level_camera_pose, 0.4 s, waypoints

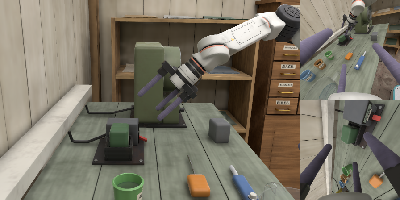R 16 256 852, -71 70 -2, 33 35 88, 95. L 323 170 525, -59 11 80, 81 4 59, 116. Camera 428, 0 27 96, 100 -2 0
R504564463429570498533535588095 L581543381441511580581504559116

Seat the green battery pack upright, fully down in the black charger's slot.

done
